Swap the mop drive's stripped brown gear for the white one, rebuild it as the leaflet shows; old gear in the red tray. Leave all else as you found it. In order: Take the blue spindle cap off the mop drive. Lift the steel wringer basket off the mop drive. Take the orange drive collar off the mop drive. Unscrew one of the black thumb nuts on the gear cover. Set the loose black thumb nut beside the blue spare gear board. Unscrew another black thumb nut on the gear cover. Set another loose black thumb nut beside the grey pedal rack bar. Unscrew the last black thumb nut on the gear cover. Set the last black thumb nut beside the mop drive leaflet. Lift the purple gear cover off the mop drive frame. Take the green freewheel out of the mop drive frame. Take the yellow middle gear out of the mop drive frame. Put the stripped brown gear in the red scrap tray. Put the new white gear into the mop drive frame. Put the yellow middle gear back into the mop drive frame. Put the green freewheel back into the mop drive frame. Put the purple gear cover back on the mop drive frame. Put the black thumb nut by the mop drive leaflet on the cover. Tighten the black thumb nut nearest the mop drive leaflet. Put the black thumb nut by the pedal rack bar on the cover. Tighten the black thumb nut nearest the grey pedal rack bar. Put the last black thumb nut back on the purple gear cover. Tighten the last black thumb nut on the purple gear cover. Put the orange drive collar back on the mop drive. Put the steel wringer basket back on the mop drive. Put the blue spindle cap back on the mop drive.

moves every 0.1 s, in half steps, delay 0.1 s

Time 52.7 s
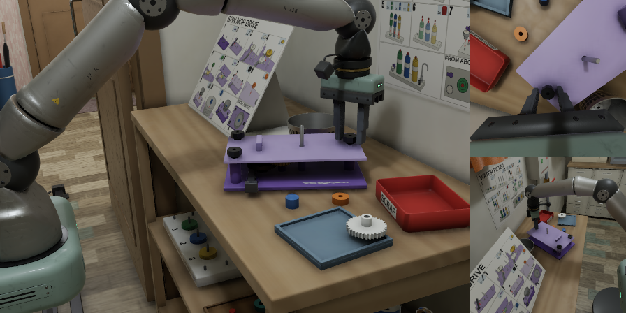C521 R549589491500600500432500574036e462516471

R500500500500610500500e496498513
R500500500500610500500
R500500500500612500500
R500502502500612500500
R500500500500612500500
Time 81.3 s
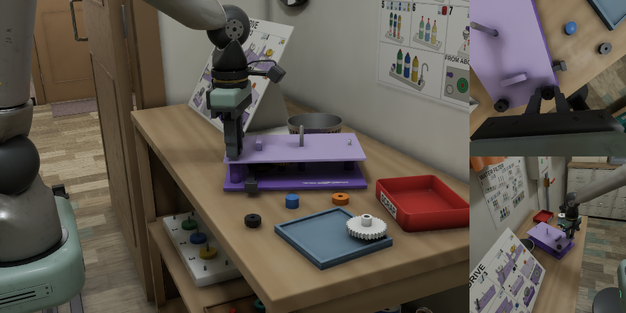C521 R492589481500600500480500402025e416488457

R498500502500484500500
hold
hold
R500500502502502500511
hold
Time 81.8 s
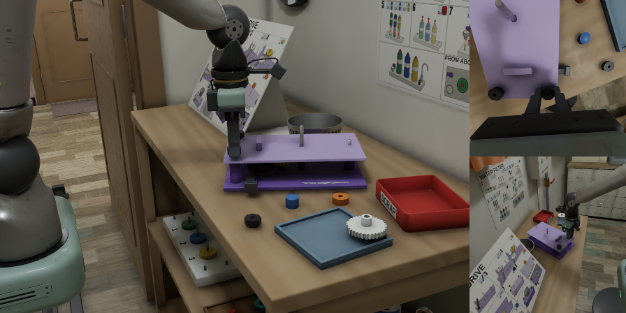C521 R492589481500600499501499400025e416488457

hold
hold
R500500500500506500500
R500500500500532500500
R500500500500564500500
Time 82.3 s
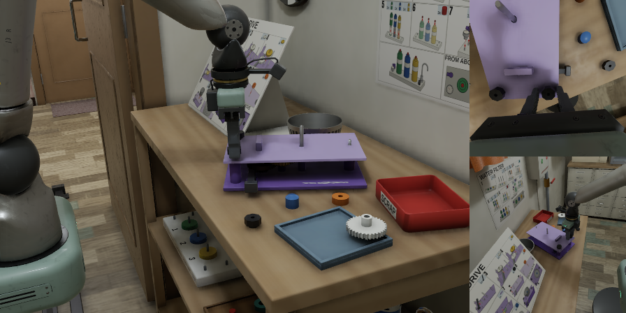C521 R493589481500600500498500400036e416488457

R500500498500592500500
R500500500500608500500
R500500500500614500500
R500500500500616500500
R500500500500618502500
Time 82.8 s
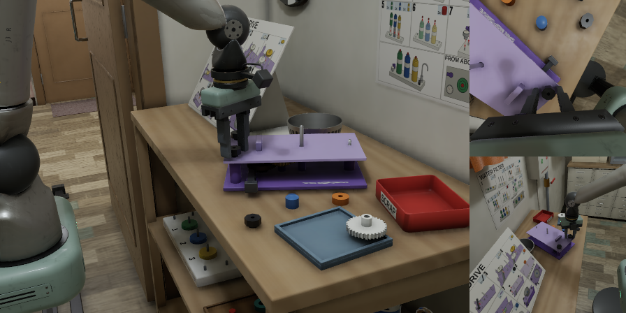C521 R493589481500600500423500436036e416488459

R500500500500618502500
R500500500500616500500
R498500500500616500500
R500500500500616500500
R500500500500616500500
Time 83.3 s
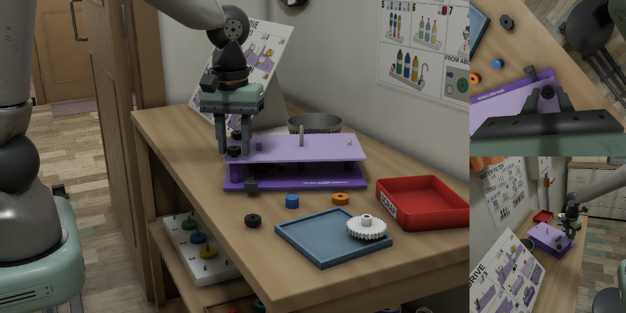C521 R492589481500600500409500542036e415488460

R500500500500618500500
R500500500500618500500
R500500500500616500500
R500500500500616500500
R500500500500618500500
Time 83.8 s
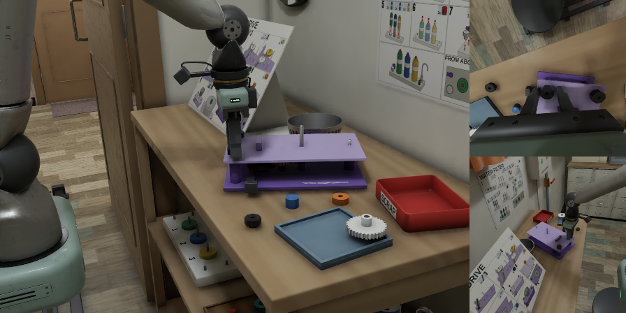C521 R492589481500600500497500600036e415488462

R500500500500618500500
R500500500500616500500
R500500500500616500500
R500500500500618500500
R500500500502618500500
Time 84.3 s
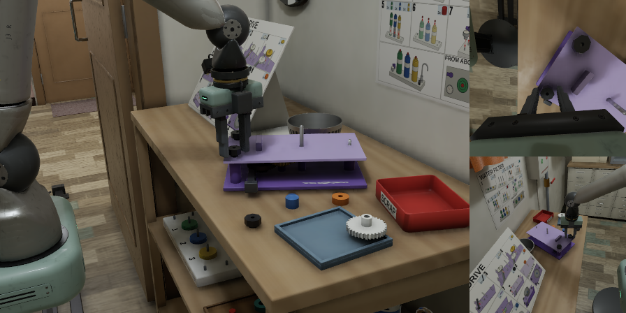C521 R492589481500600500589500546036e415488463

R500500500502616500500
R500500500500614500500e501500496
R500500500500600500500
R500500498500578500500
R500500502500544500500
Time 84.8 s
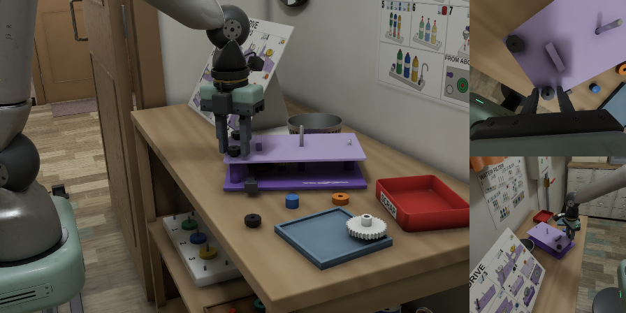C521 R492589481500600500583500445036e415488463

hold
R500500500500502500500
hold
R500500498500500500464
hold
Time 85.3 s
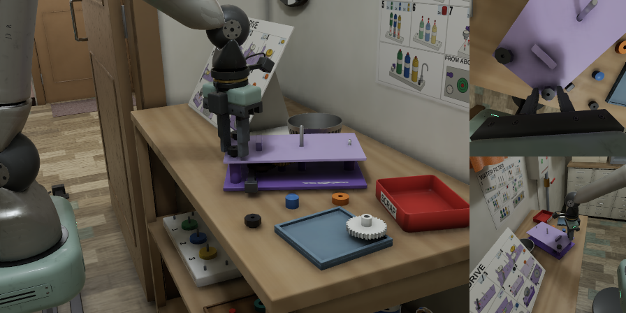C521 R492589482500600500571500429036e415488463

R500500500
hold
R500500500500494500500
R500500500500468500500
R500500500500436500500
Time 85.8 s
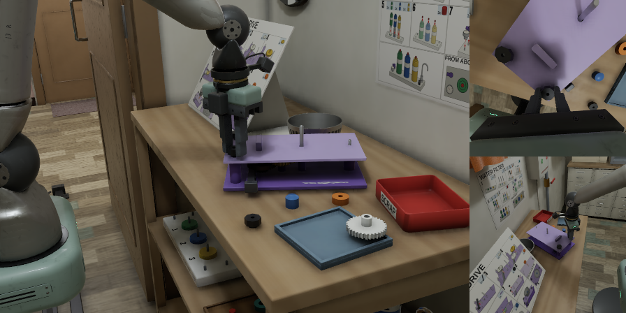C521 R492589481500600500574500433025e415488463

R500500500500408500500
R500500500500392500500
R500500500500386500500
R502500500500382500500
R502500500500382500500
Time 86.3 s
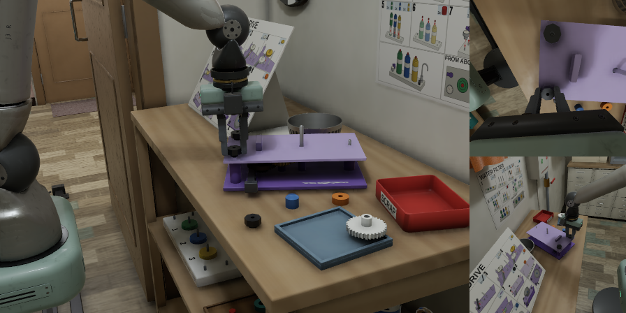C521 R492589481500600500598500521025e415488463

R502500500500384498500
R502500500500384498500
R502500500500382500500
R502500502500382500500
R502500502500384500500
